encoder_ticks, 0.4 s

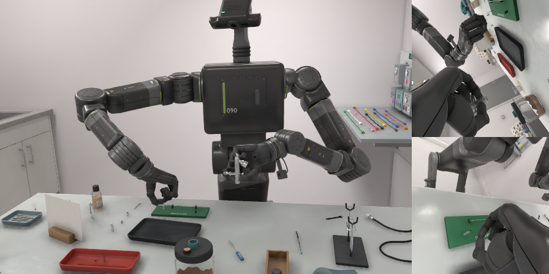R joints 83 59 -103 96 126 -78 -105, 344 -256 40, -3 5 -100, -67 74 6, 0, tips 18 39 106, 19 52 107, 7 44 69, -10 41 62, -21 40 56. L joints 27 25 -45 122 38 -39 -78, 446 -46 152, 91 -33 -24, 34 94 0, 0, tips 18 -35 106, 19 -54 108, 7 -45 63, -10 -43 56, -22 -42 51. Torso joints 369. Base. Camera 1378 -68 502, -97 -5 -24, -4 100 -4
2997,2724,881,3146,3476,1156,853,0,18,39,106,19,52,107,7,44,69,-10,41,62,-21,40,56,2356,2336,1533,3432,2478,1607,1164,0,18,-35,106,19,-54,108,7,-45,63,-10,-43,56,-22,-42,51,369,0,0,2048

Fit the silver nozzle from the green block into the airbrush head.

3012,2673,859,3040,3390,931,535,1,18,40,105,19,51,107,7,44,69,-10,41,62,-21,40,56,2357,2336,1533,3433,2478,1606,1164,0,21,-55,95,24,-34,90,7,-45,63,-10,-42,57,-22,-42,51,369,0,0,2048
